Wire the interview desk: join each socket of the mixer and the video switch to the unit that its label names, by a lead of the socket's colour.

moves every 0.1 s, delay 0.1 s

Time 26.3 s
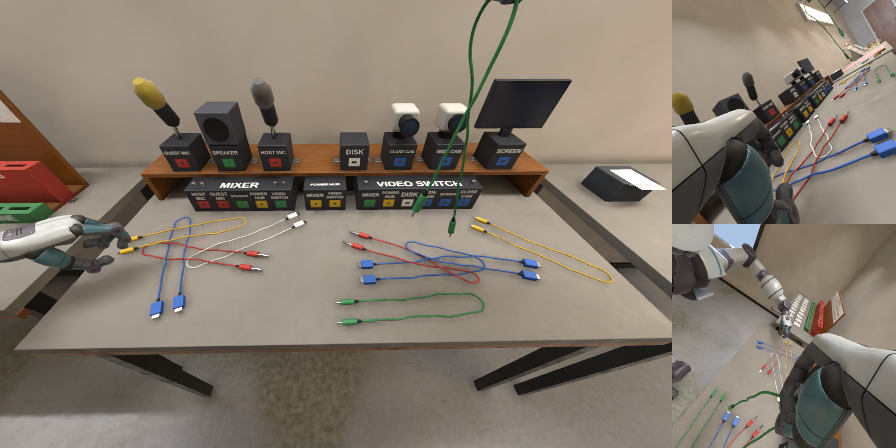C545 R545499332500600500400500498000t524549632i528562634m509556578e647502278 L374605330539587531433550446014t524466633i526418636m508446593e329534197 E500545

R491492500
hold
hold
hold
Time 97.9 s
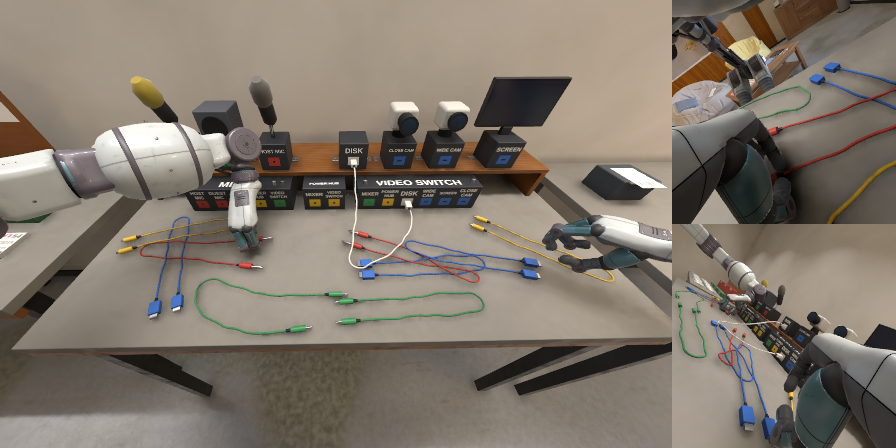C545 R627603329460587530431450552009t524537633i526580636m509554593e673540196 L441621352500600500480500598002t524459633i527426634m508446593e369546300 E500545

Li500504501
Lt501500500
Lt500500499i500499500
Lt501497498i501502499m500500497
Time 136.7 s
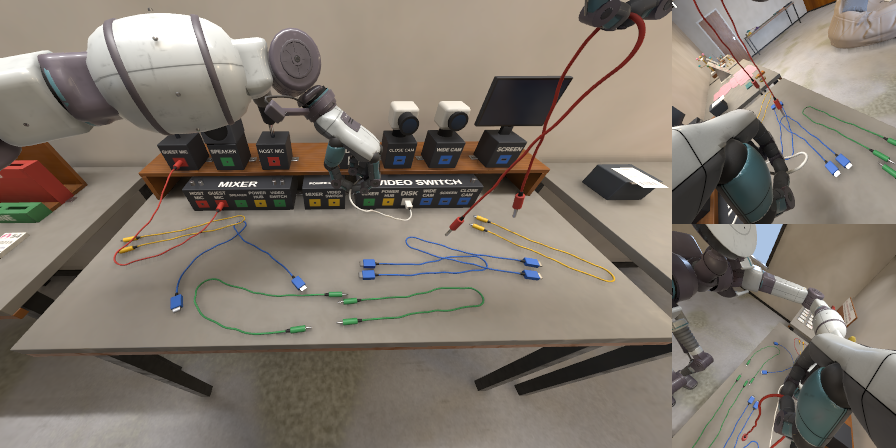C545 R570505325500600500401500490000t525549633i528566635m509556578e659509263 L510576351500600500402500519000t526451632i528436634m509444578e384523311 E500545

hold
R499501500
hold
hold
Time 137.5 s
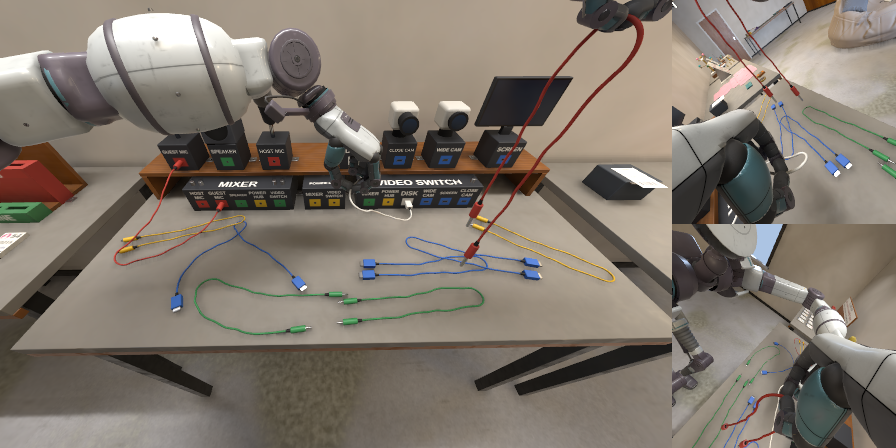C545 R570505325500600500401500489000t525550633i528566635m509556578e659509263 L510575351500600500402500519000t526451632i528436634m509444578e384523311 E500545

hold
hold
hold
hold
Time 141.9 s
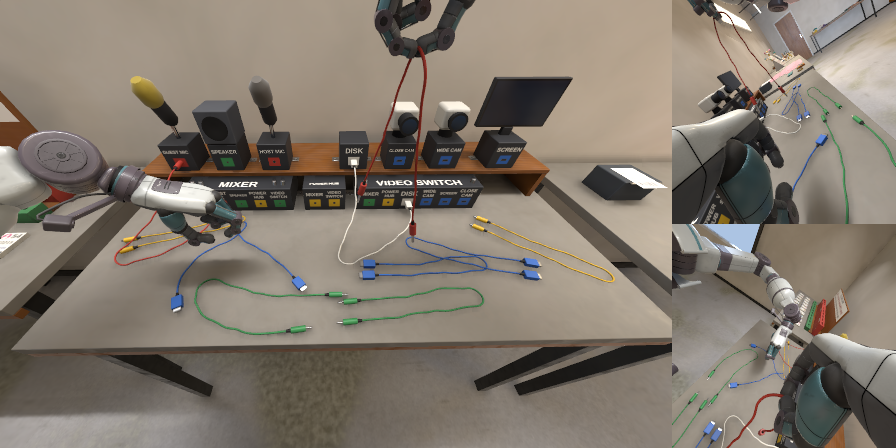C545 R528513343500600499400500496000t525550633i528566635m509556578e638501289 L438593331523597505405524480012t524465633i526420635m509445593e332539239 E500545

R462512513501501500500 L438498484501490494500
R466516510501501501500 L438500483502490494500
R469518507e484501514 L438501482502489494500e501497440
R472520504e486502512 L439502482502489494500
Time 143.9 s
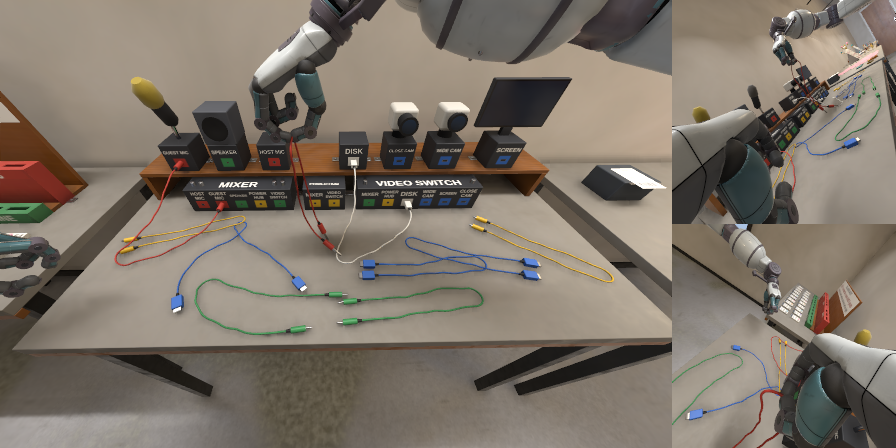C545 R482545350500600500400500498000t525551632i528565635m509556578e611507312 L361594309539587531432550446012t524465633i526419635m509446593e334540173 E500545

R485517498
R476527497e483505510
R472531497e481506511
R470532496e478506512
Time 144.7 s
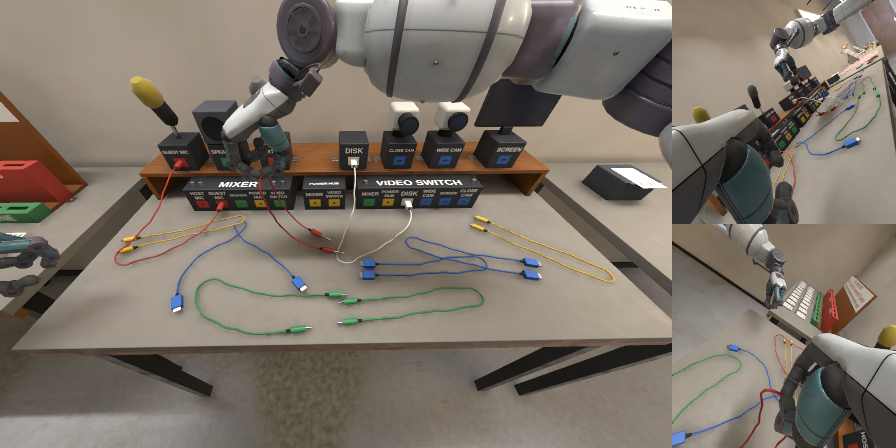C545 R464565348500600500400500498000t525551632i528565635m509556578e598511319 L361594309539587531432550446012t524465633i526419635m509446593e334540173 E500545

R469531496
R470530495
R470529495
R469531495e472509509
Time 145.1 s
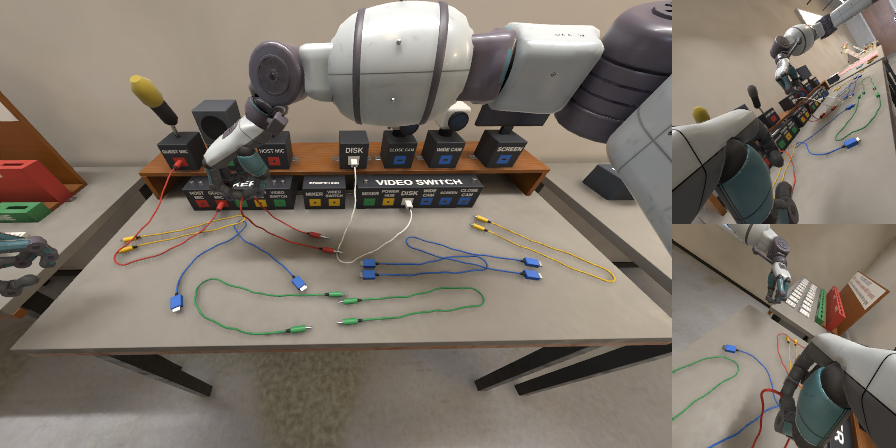C545 R451577346500600500400500498000t525551632i528565635m509556578e588515324 L361594309539587531432550446012t524465633i526419635m509446593e335540173 E500545

R469531495e472509508
R468529495
R469530494
R469530495
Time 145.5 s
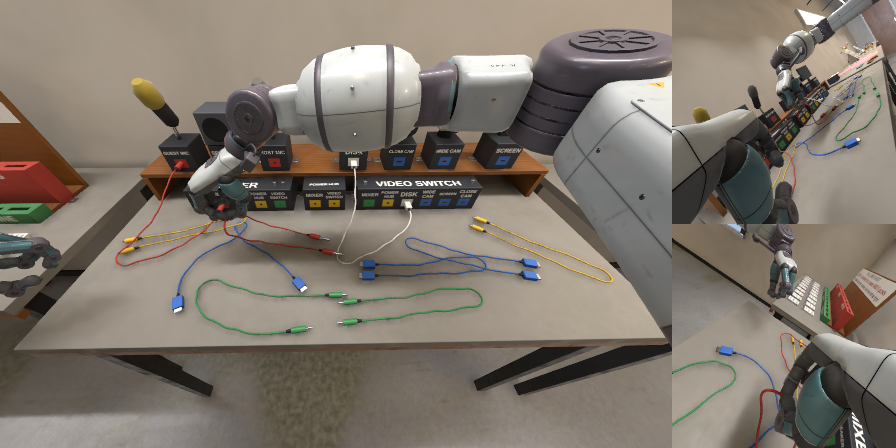C545 R439590344500600500400500498000t525551632i528565635m509556578e576521327 L361595309539587531432550446012t524465633i526419635m509446593e334540174 E500545

R470529495e471511505
R471526496
R474524496
R476522496500501500500
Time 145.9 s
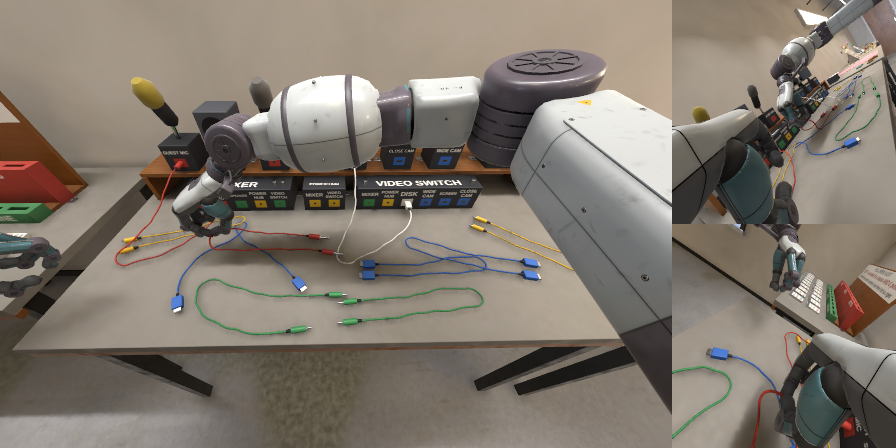C545 R427601342500600500400500498000t525551632i528565635m509556578e564526330 L361595309539587531432550446012t524465633i526419635m509446593e334540173 E500545

R478521496
R478519497e478508501
R478519497e477510501
R478518497e478510500
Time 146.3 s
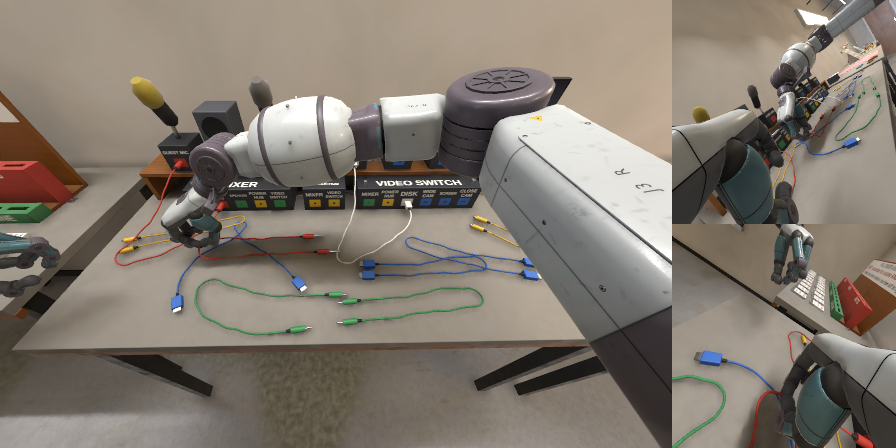C545 R418609341501600500400501498000t525551632i528565635m509556578e554530330 L361594309539587531432550446012t524465633i526419635m509446593e334539173 E500545

R478519496e479510499
R479518498
R480519497e480519499
R485513498e488518499
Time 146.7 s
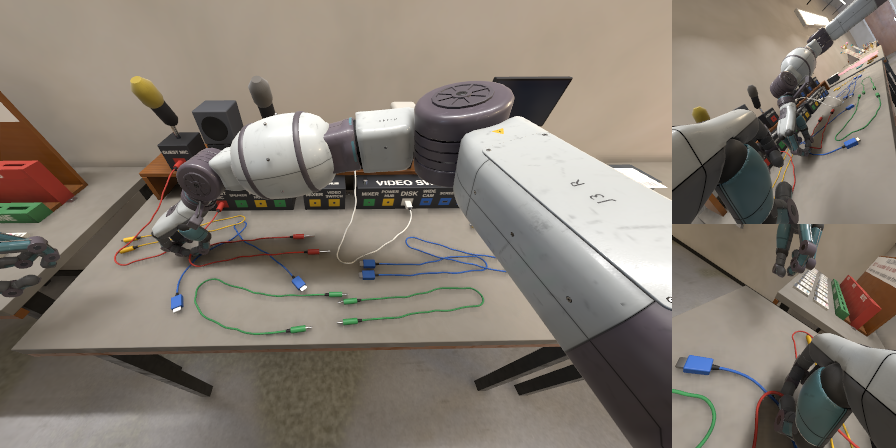C545 R409617340501600500400501498000t525551632i528565635m509556578e545534330 L361594309539587531432550446012t524465633i526419635m509446593e334540173 E500545

R493506499
hold
hold
hold
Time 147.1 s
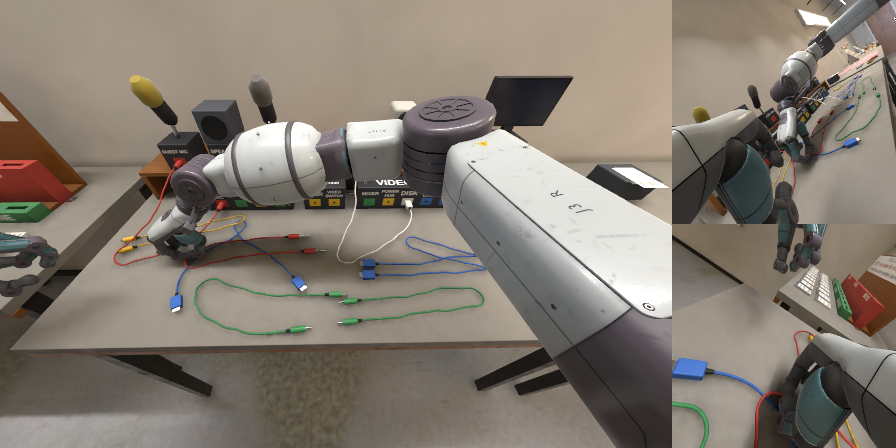C545 R406619339501600500400501498000t525551632i528565635m509556578e541539330 L361594309539587531432550446012t524465633i526419635m509446593e334540173 E500545

hold
Rt502516491i503483490m500500501
Rt500504501i500496500m500499504
Rt497482510i496518509m500498509
Rt497471510i495530509m500500508
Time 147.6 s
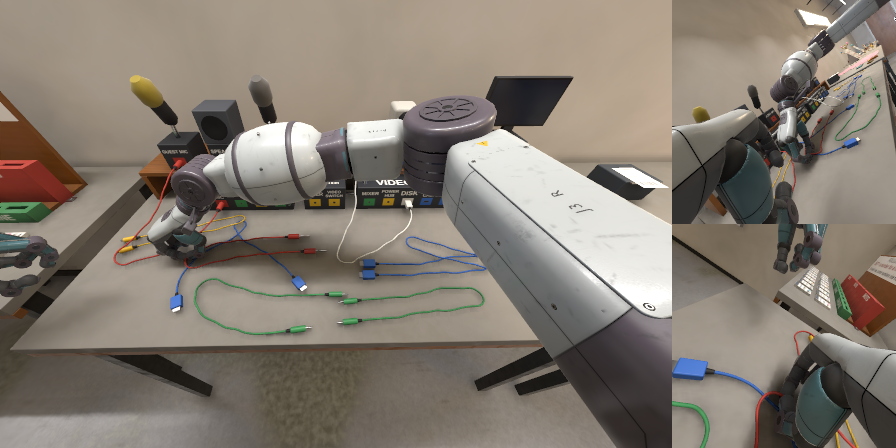C545 R406619339500600500400500498000t525551632i528565635m509556579e541539330 L361594309539587531432550446012t524465633i526419635m509446593e334540173 E500545

Rt497466510i494535508m500500506
Rt498468506i495533506m500500507
Rt498475503i496525503
Rt499480501i497517501
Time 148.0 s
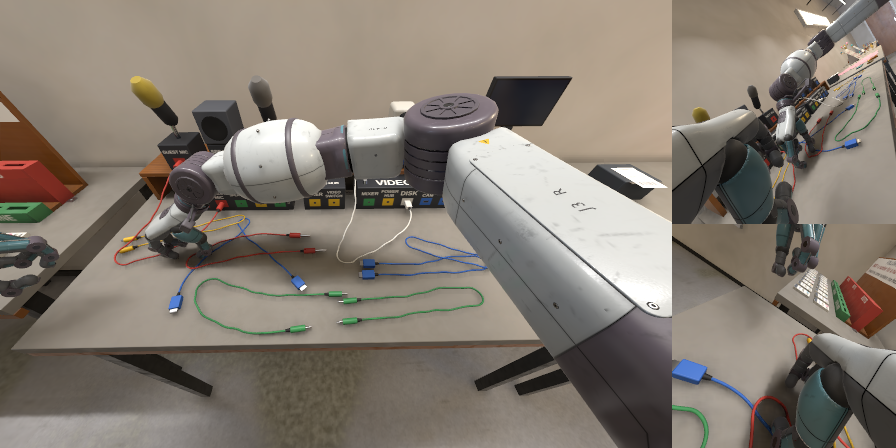C545 R406617340500600500400500498032t521523644i522597645m509554589e541538330 L361593309539587531432550446012t524465633i526419635m509446593e334540174 E500545

R500507501t500486501i499510501
R500498501t500490501i499504501e502510500
R499488501t501494500i500500501e504511500
R498479501t502504500i501494501
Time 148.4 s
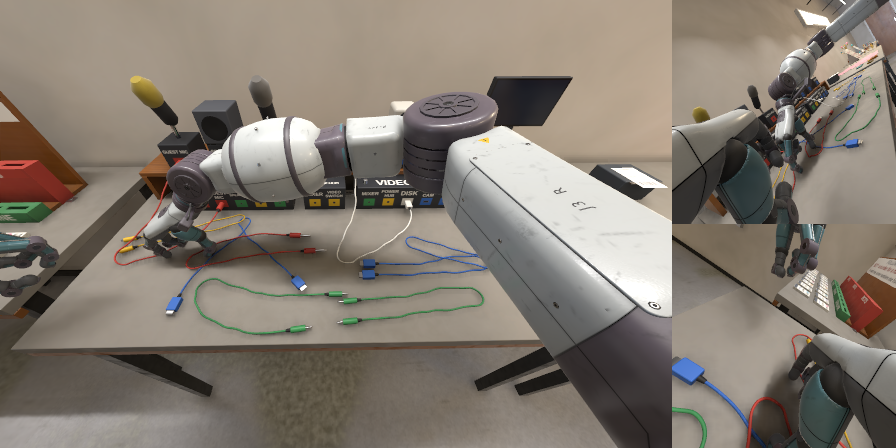C545 R406616339501600500400501498058t520505645i520612647m509554593e541538330 L361594309539587531432550446012t524465633i526419635m509446593e334540173 E500545

R497473500t502511500i501489500
R497474499t502511500i502489499
R496474499t500508500i501493499
R496476500t501503500
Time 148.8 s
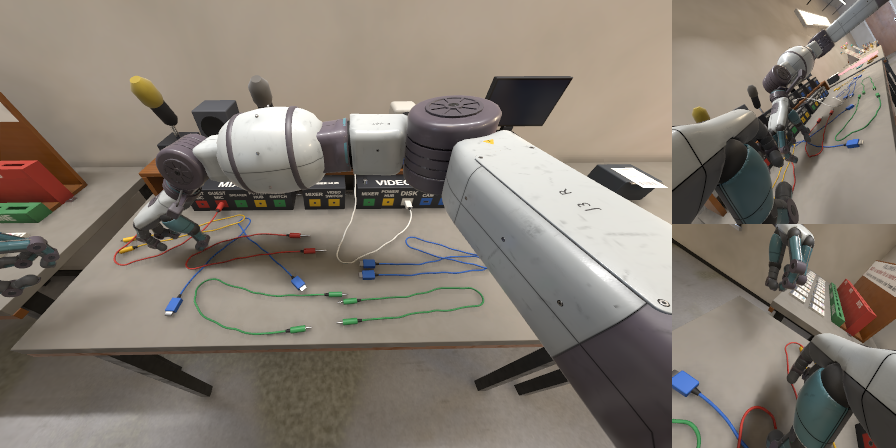C545 R405607339500600500400500498045t522513645i521602647m509554593e542538330 L361594309539587531432550446012t524465633i526419635m509446593e334540173 E500545

R497479500t502501500i500499500
R499488501t500501500e500500500
R500496500
Rt499500500
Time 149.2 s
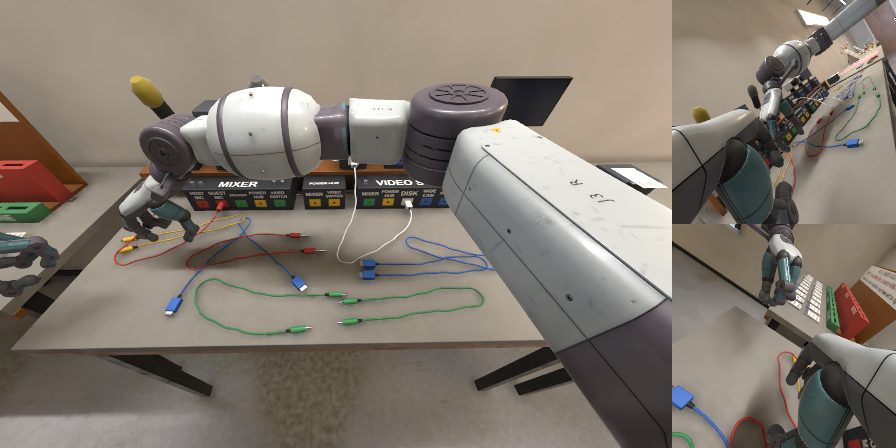C545 R404599339500600500400500498040t523517645i522600646m509554593e541535330 L361594309539587531432550446012t524465633i526419635m509446593e334540173 E500545

hold
R500500500
R511498500500501501500
R527496499500502502500
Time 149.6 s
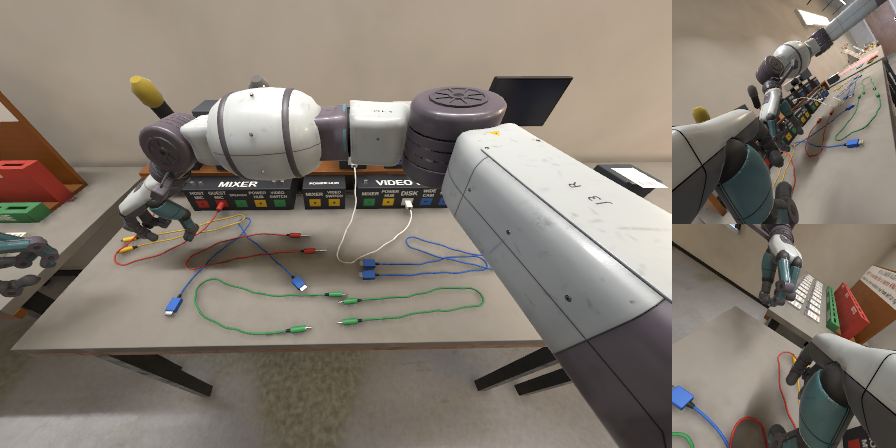C545 R404599339500600500400500498040t522517645i522600647m509554593e541535330 L361594309539587531432550446012t524465633i526419635m509446593e334540173 E500545

R545494499500503503500e551494502 L511497497499505501500
R555493498500504504500e560494500 L526493493498513503500
R559492498500505504500e567492496 L540489488497522505500
R559493497500505504500e565497493 L547487486497527506500
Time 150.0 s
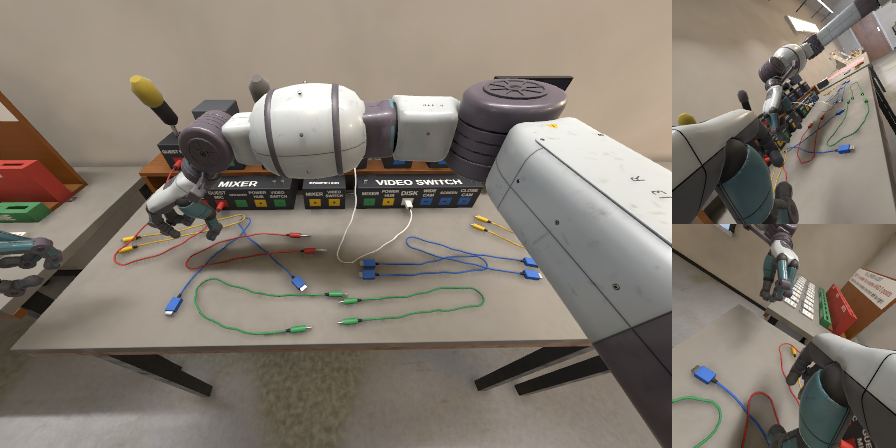C545 R421596339496600501400496503040t522517645i522600647m509554593e559533330 L367592307540588526426548453012t524465633i526419635m509446593e334539175 E500545

R558492498499505503500e565497489 L551486485497530507500
R559494497499505503500e563501486 L553487484497530507500
R559491498500505504500e565497481 L554486485498531507500
R559494497500505503500e564500478 L555488487498532507500
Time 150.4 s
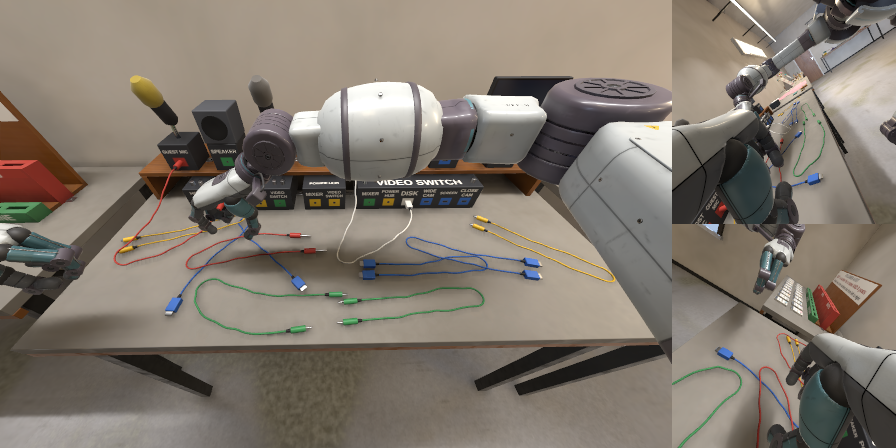C545 R445593337490600502401490511040t522517645i522600647m509554593e585532326 L387587300538592507409539485012t524465633i526419635m509446593e331537185 E500545

R558491498500505503500e561499475 L556490493499532508500
R558494498499504503500e559502472 L557494499500532508500
R558493498500504503500e561502467 L556498508501532507500
R559491498500505504500e558502463 L555500516502532507500
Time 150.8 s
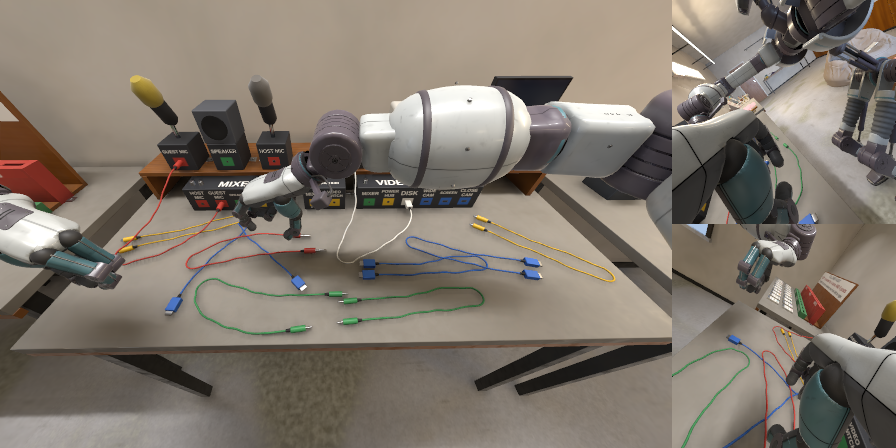C545 R468590336485599503403485517040t522517645i522600647m509554593e610532316 L409583297528596493408529526012t524465633i526419635m509446593e329537207 E500545

R559492498500505504500e558503459 L552505525502529506500
R559494498500505503500e553504457 L548509532503527506500
R558493498501505503500e551503453 L542512538503524505500
R558495497500505503500e549504450 L538515540503522504500
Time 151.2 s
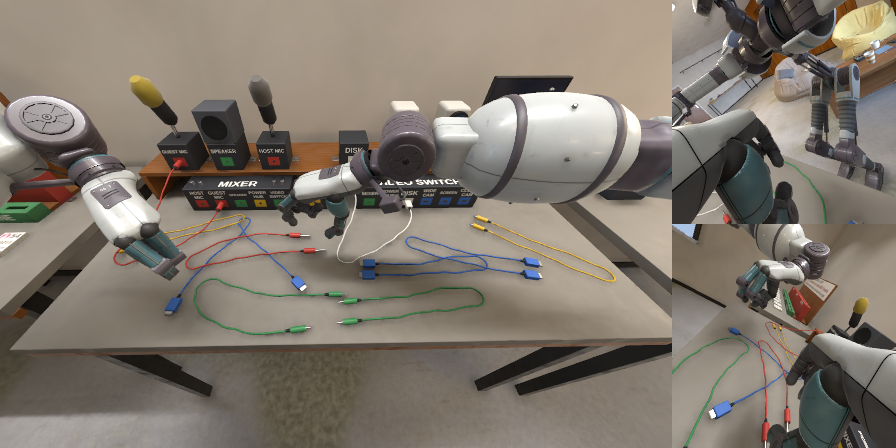C545 R491587335480598506405479524040t522517645i522600647m509554593e634533300 L428586308515598488423520561012t524465633i526419635m509446593e333536243 E500545

R558498497500505503500e545506448 L535516542503520503500
R558499497500505503500e541507446 L534516543504519503500
R559501498501505504500e538508442 L534516544505519503500
R559503498501505504500e537507439 L534517542505519503500
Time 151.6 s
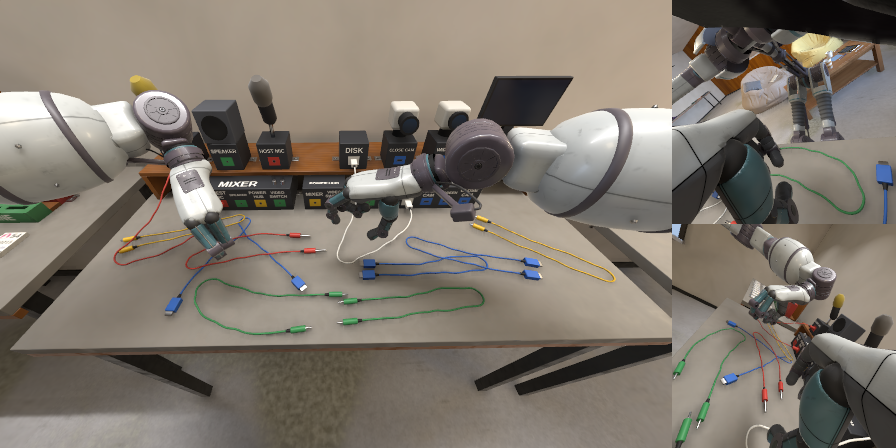C545 R514586334476597508408474530040t522517645i522600647m509554593e653535279 L442592325508599488443514581012t524465633i526419635m509446593e347536274 E500545

R559504497501505504500e530506440 L533516543505519502500
R558506497501504503500e526507441 L532516543505519502500
R558507498501504503500e522505442 L532515543505519502500
R558510497501505503500e518503443 L533517542506519502500
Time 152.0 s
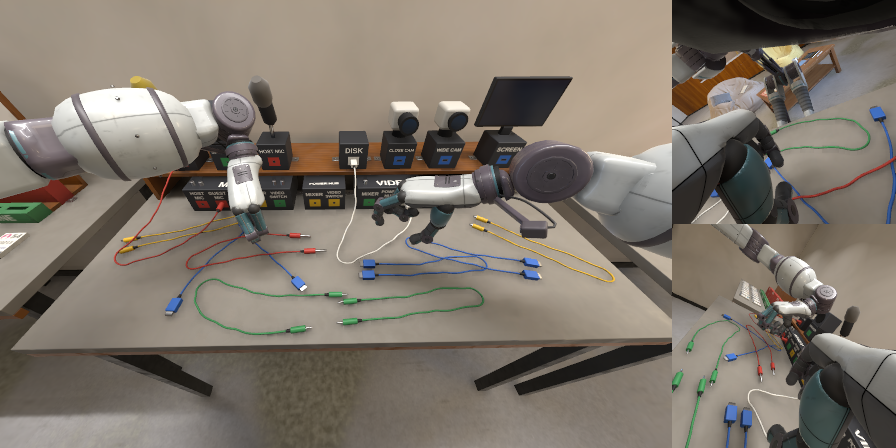C545 R538588333471595512412469535040t522517645i522600647m509554593e666539255 L455599342503600492466508594012t524465633i526419635m509446593e366538297 E500545

R558510497501505503500e516501443 L532518542506518502500
R558510498501505503500e512499447 L530518540506517501500
R558511498501505503500 L521521530504513501500
R557511497502505503500 L511525517503507501500
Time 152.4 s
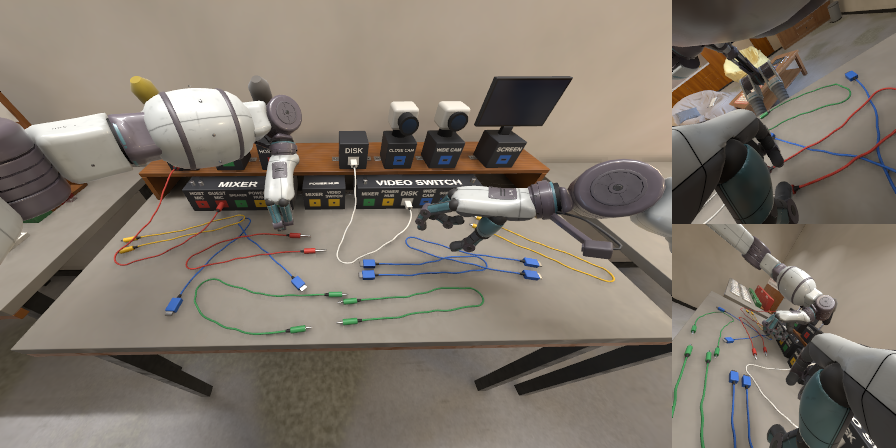C545 R561592332467593516416464540040t522517645i522600647m509554593e672539232 L467606359501600498490502600012t524465633i526419635m509446593e387539313 E500545

R557510497502505503500 L502520506
R556510497502505503500 L499510501502501500500
R557510497502505503500
R558511497501505503500e500498469 Le498500499
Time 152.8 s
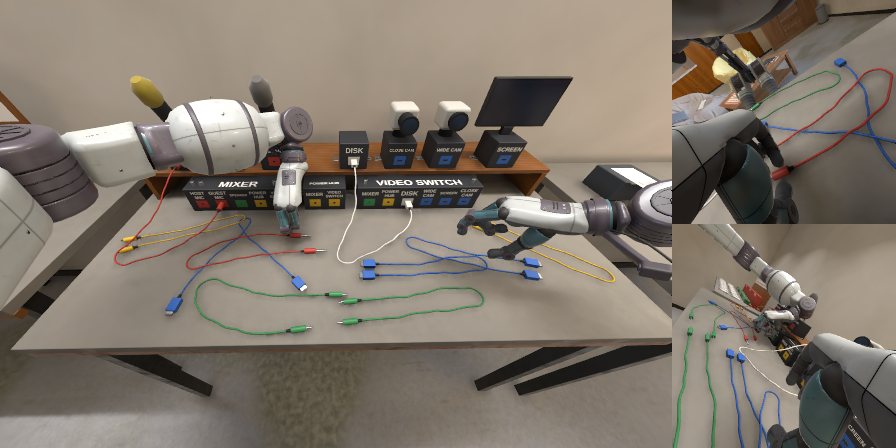C545 R584596331464591521421459545040t522517645i522600647m509554593e674537214 L469613362500600500495500600012t524465633i526419635m509446593e393543316 E500545

R558511498501505503500e500500473
R558511498502505503500e499501476
R558511498502505502500
R557511497502505502500
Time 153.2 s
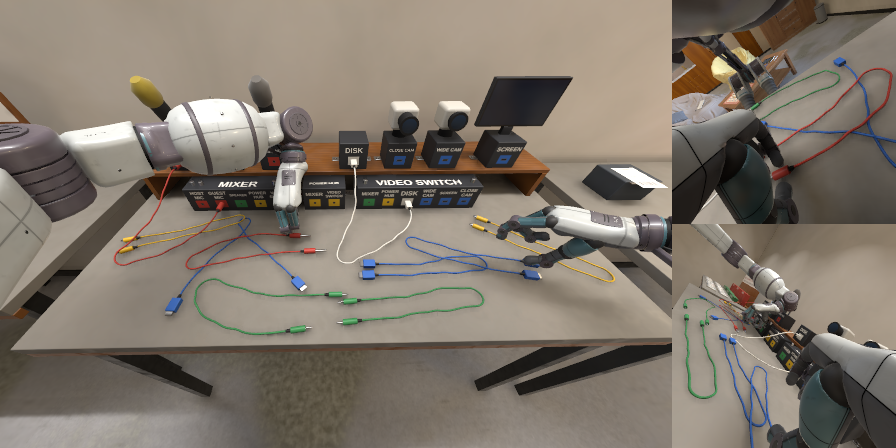C545 R607600330461588526426453549040t522517645i522600647m509554593e674536202 L469613362500600500495500600012t524465633i526419635m509446593e392542316 E500545

R550510498502504502500
R541508498501503502500
R526505499500502501500
hold
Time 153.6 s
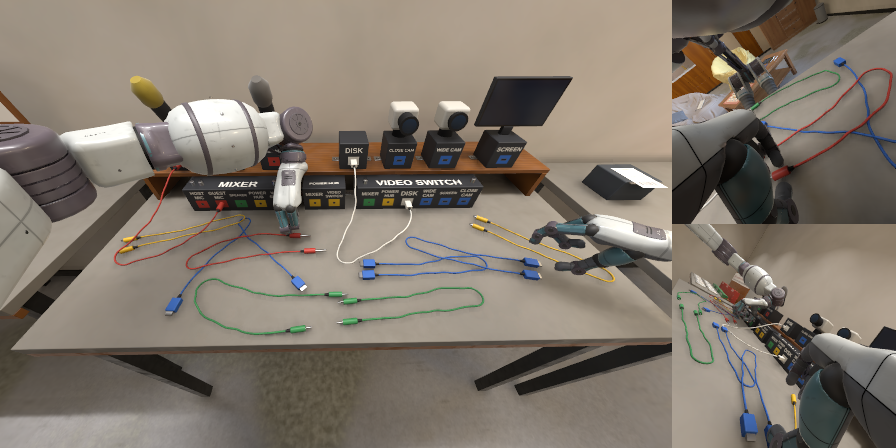C545 R626603329460587530431450552040t522517645i522600647m509554593e673536197 L469613362500600500495500600012t524465633i526419635m509446593e392542316 E500545

hold
hold
hold
L498505493
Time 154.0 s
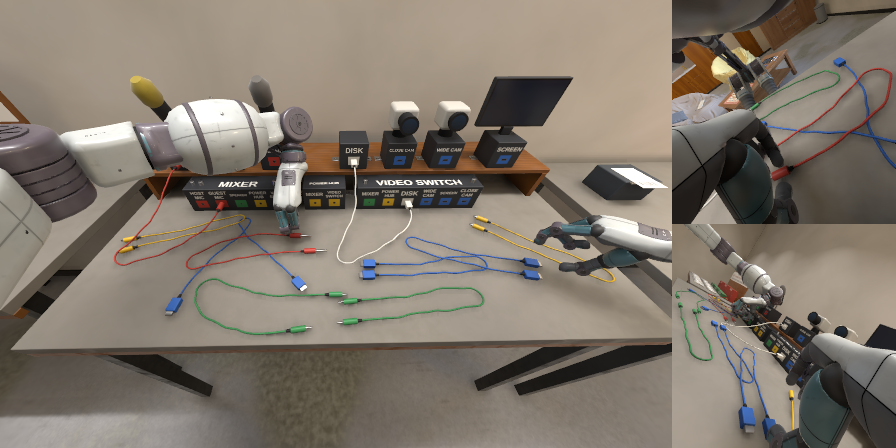C545 R627603329460587530431450552040t522517645i522600647m509554593e674536197 L469613362500600500495500600012t524465633i526419635m509446593e392542316 E500545

L497511486
L496516484
L497516488
L498515494e497505498
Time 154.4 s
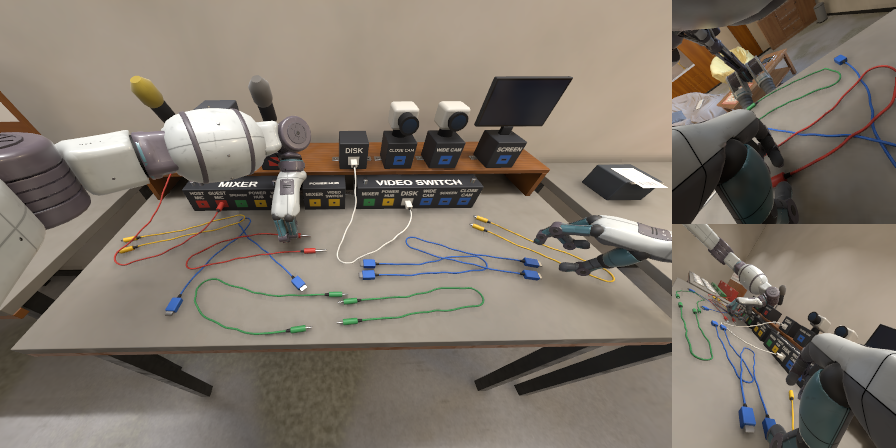C545 R627603329460587530431450552040t522517645i522600647m509554593e674536197 L468617357500600500495500600012t524465633i526419635m509446593e390545314 E500545

L500514497e499504499
L500509500
L500504500
Lt500499500
